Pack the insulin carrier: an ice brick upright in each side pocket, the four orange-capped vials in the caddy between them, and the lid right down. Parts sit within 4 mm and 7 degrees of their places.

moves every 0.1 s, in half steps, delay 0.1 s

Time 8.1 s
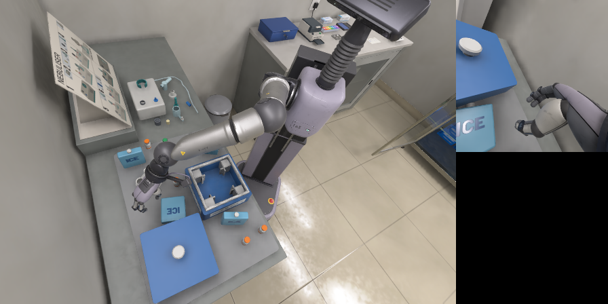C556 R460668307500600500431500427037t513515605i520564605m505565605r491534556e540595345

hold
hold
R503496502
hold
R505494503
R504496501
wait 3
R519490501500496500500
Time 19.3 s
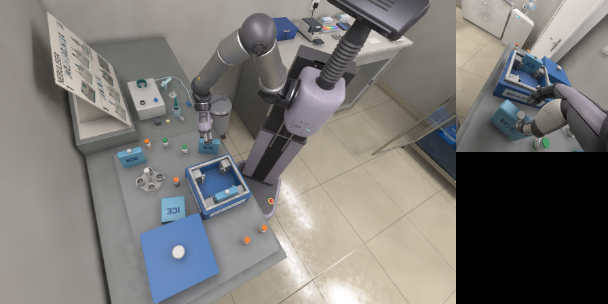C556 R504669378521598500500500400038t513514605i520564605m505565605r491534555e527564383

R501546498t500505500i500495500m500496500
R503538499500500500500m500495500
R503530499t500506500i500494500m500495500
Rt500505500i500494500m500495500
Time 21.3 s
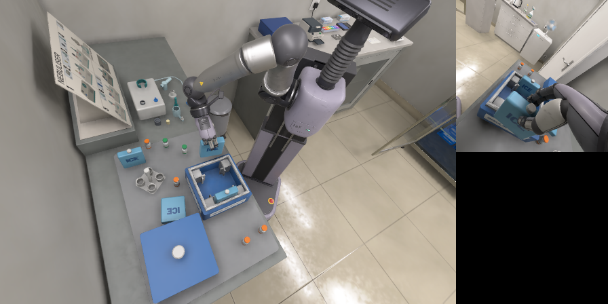C556 R506651358519598507532501405021t513522604i520555606m505556605r491535549e544563372

R511508449498478499500
R508512471498486499500
R506508485
hold
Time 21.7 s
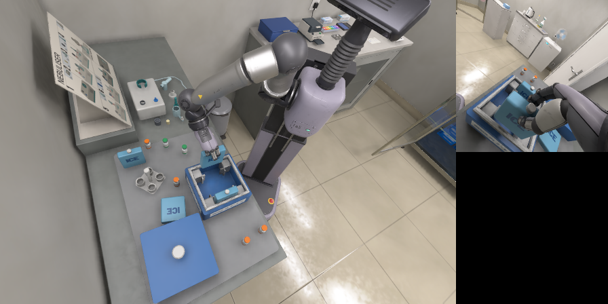C556 R508653349519598510544501410021t513522604i520555606m505556605r491536547e545565368

R502500497
hold
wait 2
R502504501
R502514501499502497500
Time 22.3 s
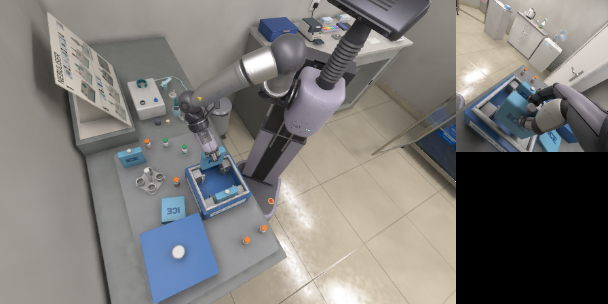C556 R508653349519598510545500410021t513522604i520555606m505556605r491536547e544566367

R503530502
R502546501499500497500
R502562501
R502572501
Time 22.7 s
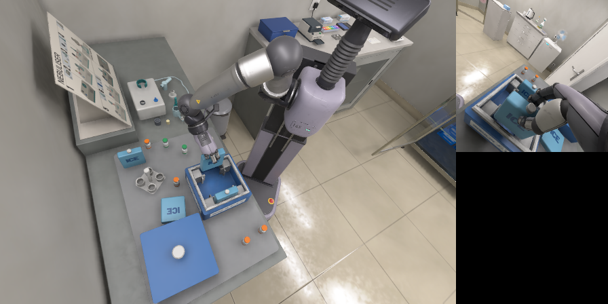C556 R508658349520597509544500410021t513522604i520555606m505556605r491536547e541567366

R502570501
R502560501
R504546501
R503532499
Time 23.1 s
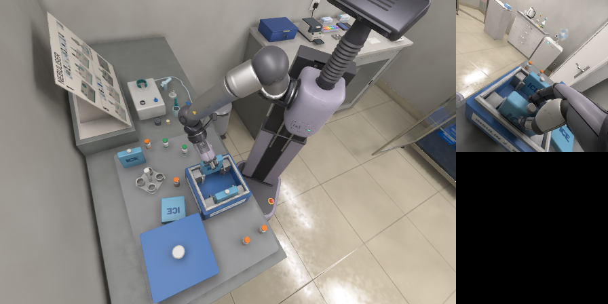C556 R508669349521597509544499410021t513522604i520555606m505556605r491536547e535573363

R504518501
hold
R502500501
hold
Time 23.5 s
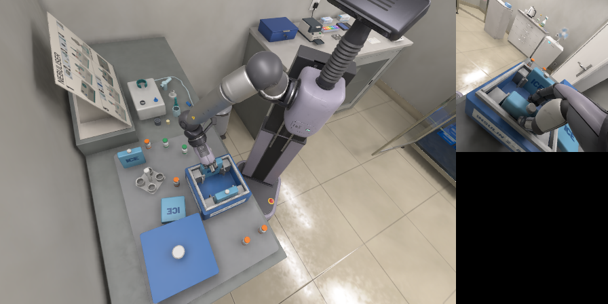C556 R508674349520597509544499410021t513522604i520555606m505556605r491536547e532575362

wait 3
Rt501515496i499492497m499493497
R503496499t500505499i500497499m500498499
Rt500499500i500501500m500501500
R503492499t500498500i500502500m500502500
R502482501t500497500i500503500m500503500e505488511
R499466502t500501500i500501500m500501500
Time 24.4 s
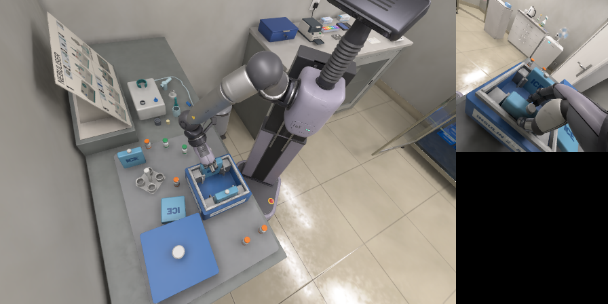C556 R508673349520597509544499410025t512520605i520557606m505557605r491536547e533575362

R489450502498500503500t500496500i500506500m500505500r500500501
R472440505497500508500t500495500i500507500m500506500r500499504
R441444508493502514500r500499504
R412454512491502520500r500499505
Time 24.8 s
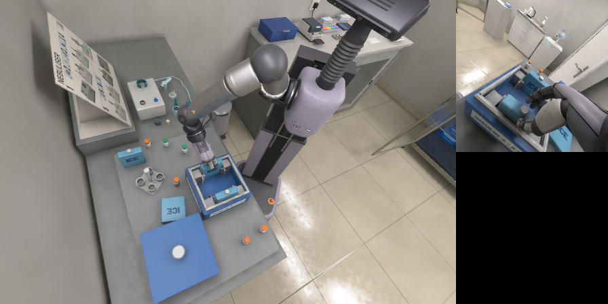C556 R506667349519598508544499410033t512517605i520562606m505562605r491535549e535571365

R389468513488502524500r500499504
R378478515488500528500r500499504
R374486517487500530500
R374490517487500530500e437520532
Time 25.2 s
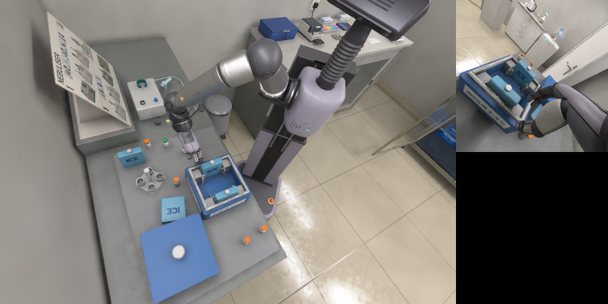C556 R489660351507600502544499410038t512514605i520565606m505564605r491534554e530571368

R374494517487502530500e433526534
R372498516487502530500e433530534
R372504516487502530500e433538534
R372506516487502530500e432544535
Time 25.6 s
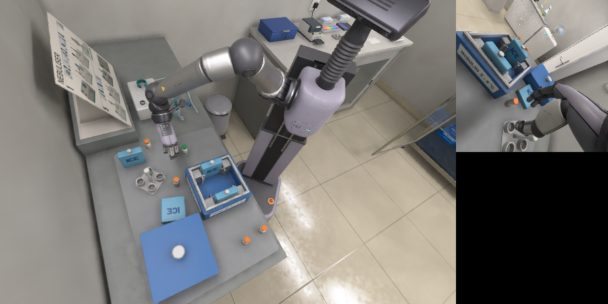C556 R464660354489599494543499410038t512514605i520565606m505564605r491534555e517577375

R373512514487502530500e432552538
R378516515487502530500
R388522515488502528500
R403526513490502525500
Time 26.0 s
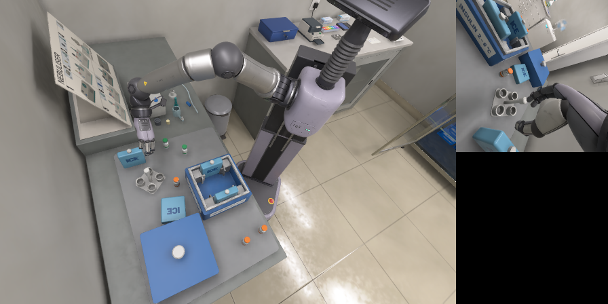C556 R445661355475596488543500410038t512514605i520565606m505564605r491534555e508583379

R430528510492500519500
R458526505494500513500
R478518504
R490512500
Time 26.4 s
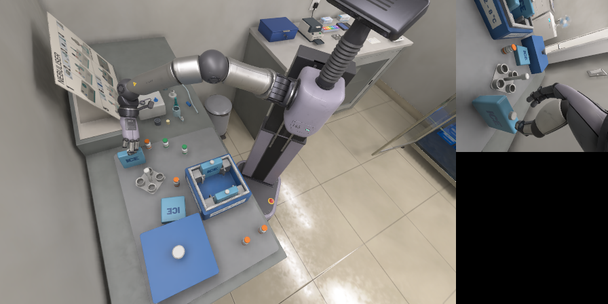C556 R431666357464592483543500409038t512514605i520565606m505564605r491534555e501592383

hold
R500502500
hold
hold
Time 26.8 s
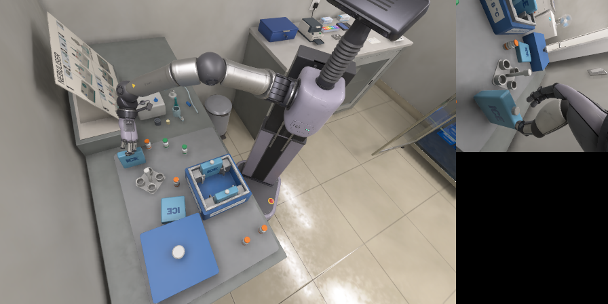C556 R430668357463591483542500409038t512514605i520565606m505564605r491534555e500594384

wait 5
R503516502
R503534502502502501500
R503546502
R503544499t500505500i500495500m500495500
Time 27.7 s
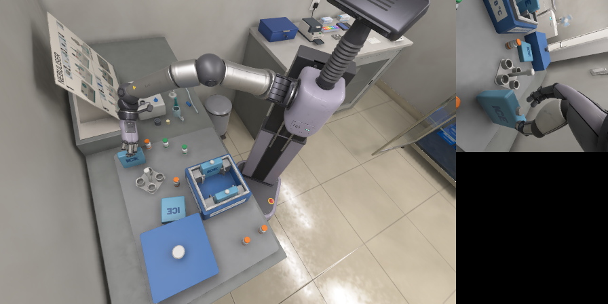C556 R430671357463591483542500409038t512514605i520565606m505564605r491534555e499595384

R502538501i500494500
R503528499t500506500i500494500m500495500
Rt500505500i500494500m500495500
R503506499t500505500i500494500m500495500
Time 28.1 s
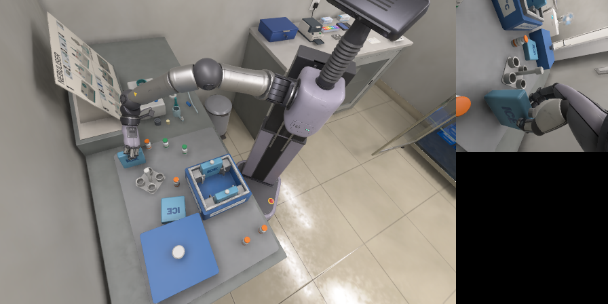C556 R430677357463591484542501409027t512519605i520559606m505559605r491534555e498599384

Rt500505500i500494500m500495500
Rt500502499i500498499m500499499
Rt501509497i499495498m500497498r500500499
R502498501t502517495i499493497m500494497r500500497
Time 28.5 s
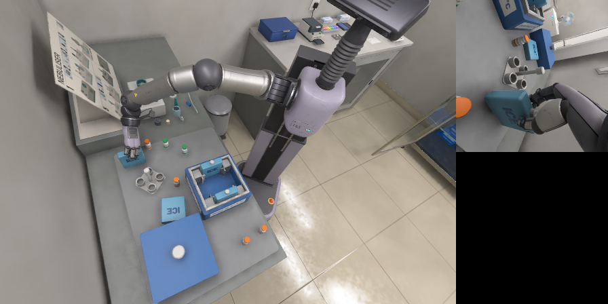C556 R430678357463591484541501409023t512520605i520556606m505556605r491534555e498599384

R504482501t502520494i499490497m500491497
R508460498500496500500
R516432494500492500500r500500498
R527412489500484500500r500500498e523448502
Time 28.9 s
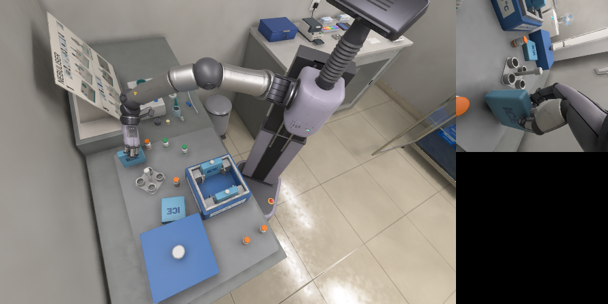C556 R430675357463591483542501409021t512522604i521555605m506556605r491534553e498598384

R545400485500474500500r500500498
R558400479500464500500
R568410476500456500500r500501498
R573424472500452500500
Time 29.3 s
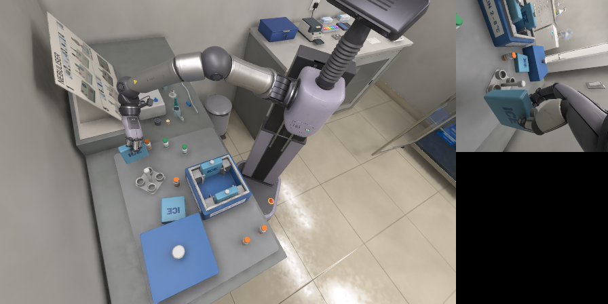C556 R438658354466591477558501419021t512522604i521555605m506556605r491534550e505586382

R575438472500452500500
R575450472500452500500t503518495r500501498
R575458472500452500500
R575466472500450500500
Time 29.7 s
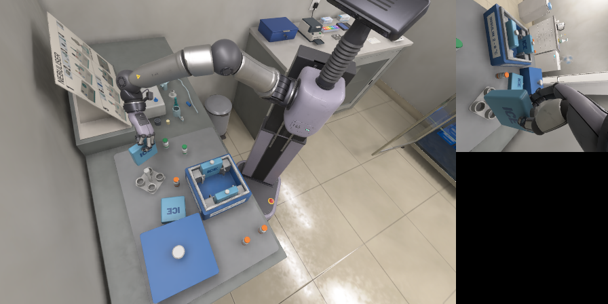C556 R449650349473591469576501435021t513522604i521555605m506556605r491535548e509581381

R577470470498450499500
R575476469498450499500
R575478469500452500500
R575482469501452498500e526486484
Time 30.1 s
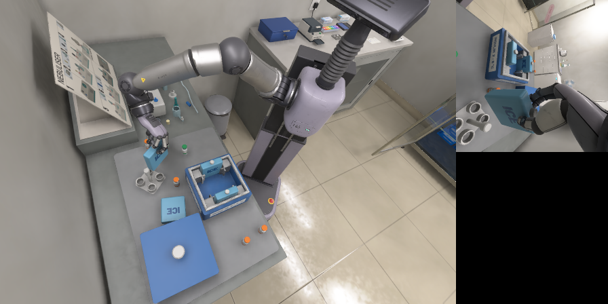C556 R463645343484591462592501462021t513522604i521555605m506556605r491535547e515577377

R577486470501452498500e526486484
R575490472500450500500
R574494471500450500500
R574496471500452500500
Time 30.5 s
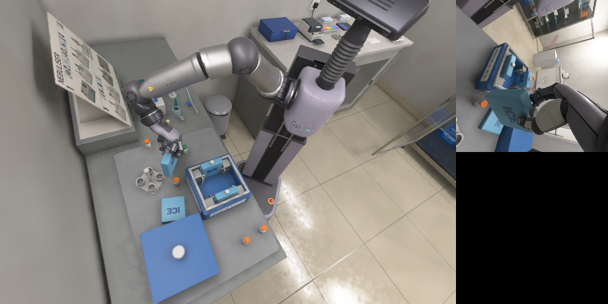C556 R473644339493591460599501485021t514522604i521555605m506556605r491535547e518575374

R575500469500452500500
R577502470500452500500
R575508469500452500500
R575514469500452500500t501519494r500501499
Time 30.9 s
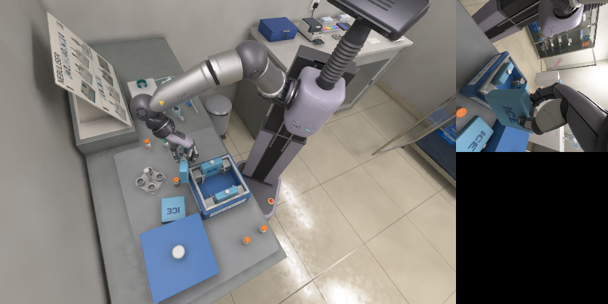C556 R487644333506591459599501516021t514522604i521555605m506555605r491535547e525574369

R572522470500452500500
R567530473500456500500
R551532479500468500500
R534530487500480500500
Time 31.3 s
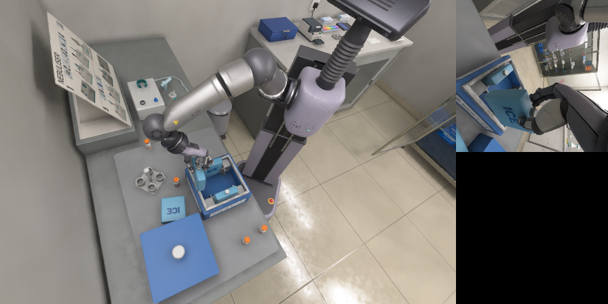C556 R497648329515591462593501538021t513522604i521555605m506556605r491536546e529575365

R518522495500488500500
R510514500
R507506500
hold
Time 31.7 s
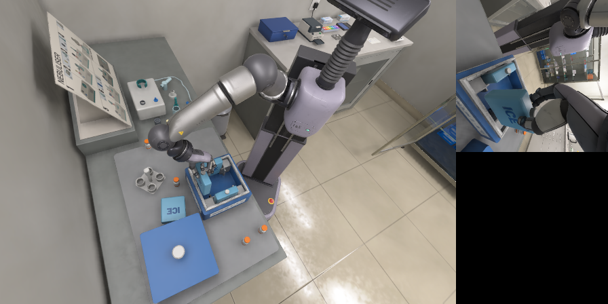C556 R500652328518591463590501545021t513522604i521555605m506556605r491536546e530577362

hold
hold
hold
R503506502498500499500
R505514503
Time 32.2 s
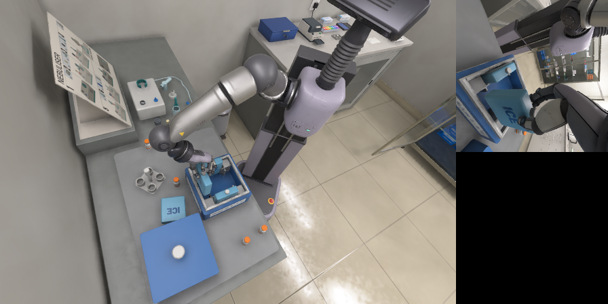C556 R500653328518591463589501545021t513522604i521555605m506556605r491536546e530577362

R505530503e486510500
R503546502
R502562501
R502572501
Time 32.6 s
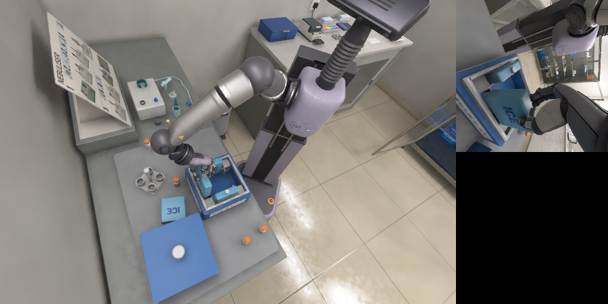C556 R501659328518591463589500545021t513522604i521555605m506556605r491536546e528578361

R502570501
R503560502
R503544502
R503530502
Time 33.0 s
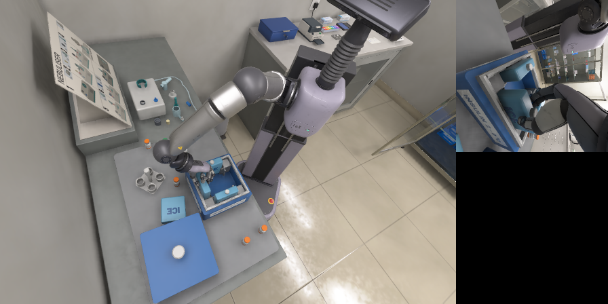C556 R501670328518591463589500545021t513522604i521555605m506556605r491536546e525584358

R503518502
hold
hold
R502498501
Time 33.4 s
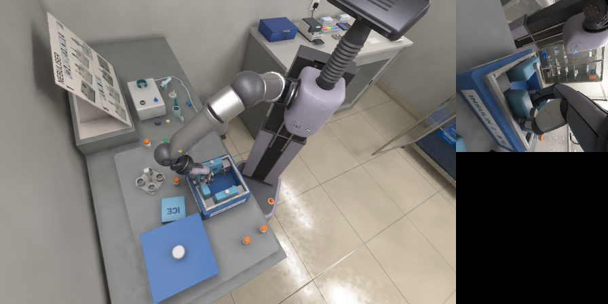C556 R501673328518591462589500545021t513522604i521555605m506556605r491536546e524586357

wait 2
Rt500509498i499495499m500496499
R503496499t501500500i500499500m500499500
Rt500499500i500501500m500501500
R503492499t500498500i500503500m500503500
R502480501t500497500i500504500m500504500
R503464502t500494500i500506500m500506500r500499502
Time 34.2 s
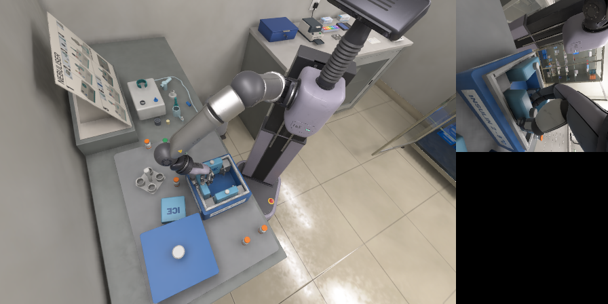C556 R501673328518591463590500545025t513520605i521557605m506557605r491536546e524586357

R503452502t500496500r500499504
R503448502i499503500r500499504
R502462501r500499505
R503478499r500499504
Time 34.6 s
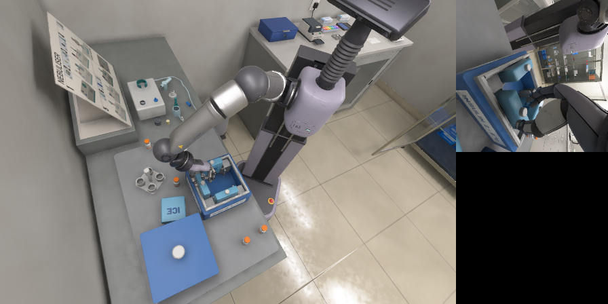C556 R501667328518591462589501545035t513515605i521563606m506563606r491535550e526583359

Rr500499504
Rm499500500
hold
Rr500500501
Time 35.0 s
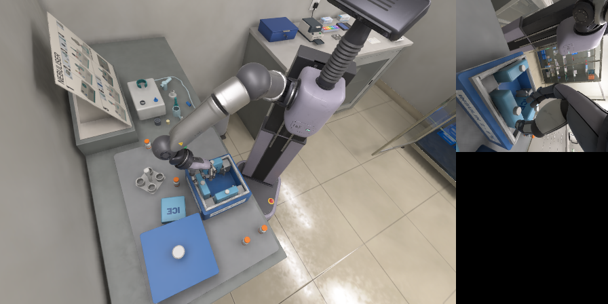C556 R501664328518591463589500545036t513515605i520563606m505563606r491534555e527582359

Rt500499500i500503500m500501500
Rt499488501i500515499m500509500r500500505
Rt498472497i499532493m500523497r499507525
Rt499464491i498539487m499538490r498540541
Rt499467485m498535487r498564530
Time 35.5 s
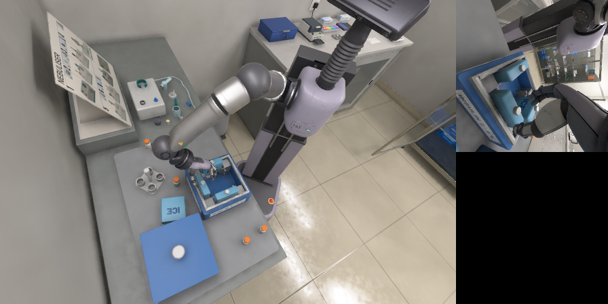C556 R501664328518591463589500545060t512503605i520579604m505573605r491534564e527582359

Rt500479487i499517490r499564508
Rt501490491m499512493
hold
Rr500509495
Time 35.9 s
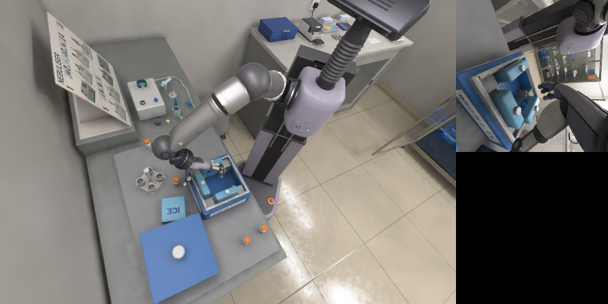C556 R501664328518591463589500545081t512470591i518609591m503608593r489602593e527582359

R502492501500506500500t501506505i500490507m500490507r500494506
R498484499500516500500t500511509i500487509m500487509r500490508
R497476498500528500500t500511509i500488509m500488509
R495476497500538500500t500508505i500496503m500495503
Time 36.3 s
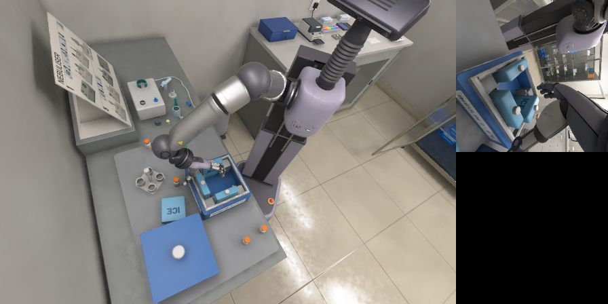C556 R500663328517591462591500542081t513474594i518602596m503603597r489602595e527581360

R495480494500544500500i500497502m500497502
R493484493500548500500t500498499i500497501m500498501
R491486492500550500500t500494496i500499501m500499501e506478519
R492488490500550500500t500500501e506478519
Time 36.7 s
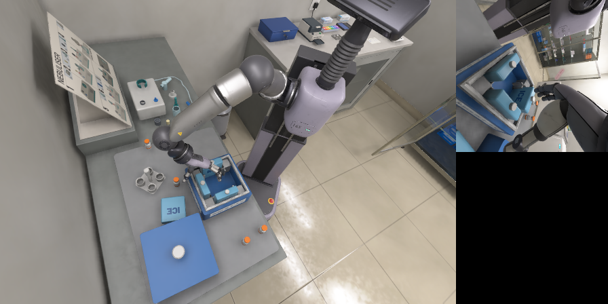C556 R499660326507591459599500516081t513481599i518595600m503596601r489597598e529577363

R492490490500552500500t500504502i500499501m500499501
R491492492500552500500t500511504i499494502m500496501
R491494492500552500500t500502501i500500499m500500499
R491494492500550500500t500499499i500502499m500501499
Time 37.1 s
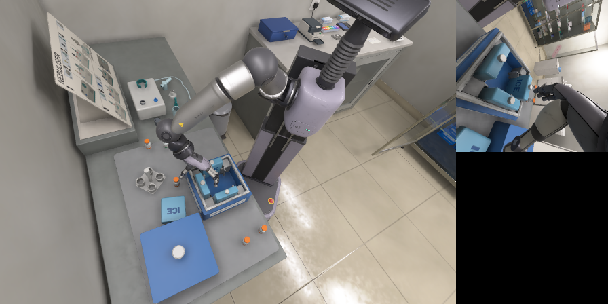C556 R497659325496591459600500491081t513484600i518594602m503595602r489597598e530574365

R492496490502550501500t500497499
R492496490502550501500m500501500
R492496490500550500500
R492496490500550500500
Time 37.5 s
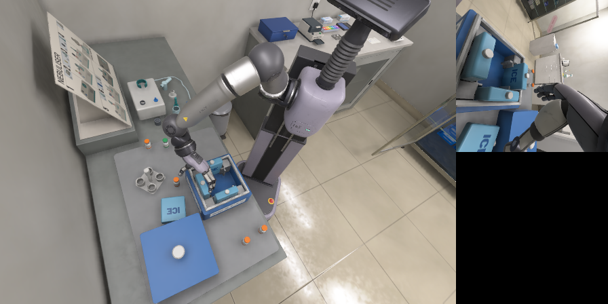C556 R495658323484591462593500463081t513483600i518596600m503596601r489597598e533571366

R492498490500550500500
R492498490500550500500
R492500490500550500500
R492500490500552500500
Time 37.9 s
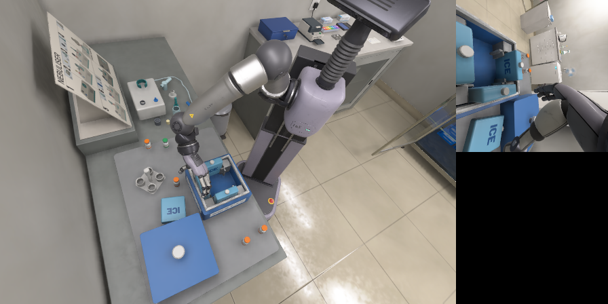C556 R493658322475591468578500438081t513483600i518596601m503596601r489597598e537569366

R491500489500552500500
R491500489500552500500
R491500489500550500500
R491502489500550500500
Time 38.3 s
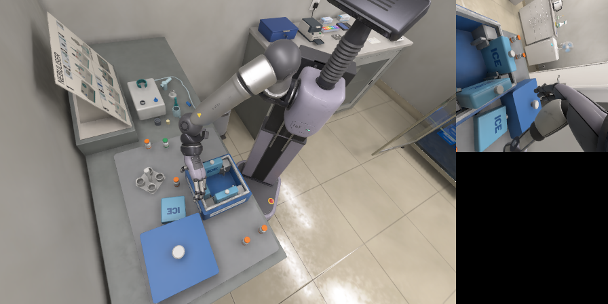C556 R490658320467591477557500418081t513483600i518596601m503596601r489597598e542568365

R491502489500550500500
R491504489500550500500
R491504489502550501500
R491504489500550500500
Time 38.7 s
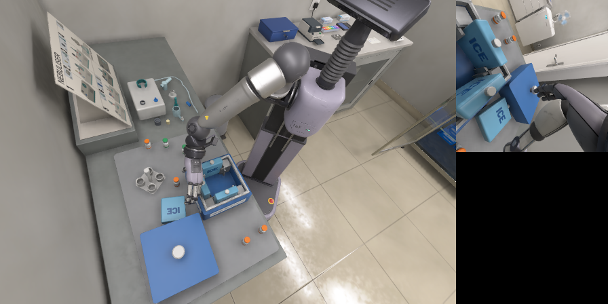C556 R488659319462592487531500405081t513483600i518596601m503596601r489597598e547568363

R491504489500550500500
R489506488500552500500
R488506489500552500500
R489506488500550500500e515508489
